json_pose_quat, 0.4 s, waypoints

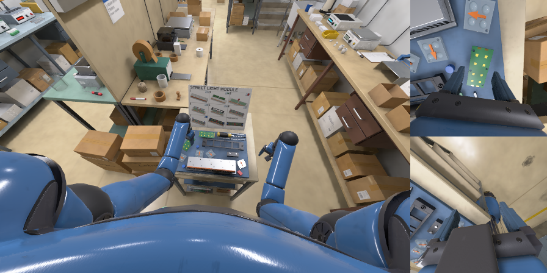R 451 -334 97, 0 0 -100, -59 -81 0, 94. L 550 167 56, 0 0 -100, 41 91 0, 62. Base. Camera 99 7 845, 53 5 -84, 9 -100 0
{"right": {"position": [0.451, -0.334, 0.097], "rotation": [0.000, -0.951, 0.309, 0.001], "gripper": 0.094}, "left": {"position": [0.550, 0.167, 0.056], "rotation": [0.000, 0.212, 0.977, 0.000], "gripper": 0.062}, "base": [0.000, 0.000, 0.000]}

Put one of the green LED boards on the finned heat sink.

{"right": {"position": [0.452, -0.334, 0.097]}, "left": {"position": [0.551, 0.167, 0.028]}}
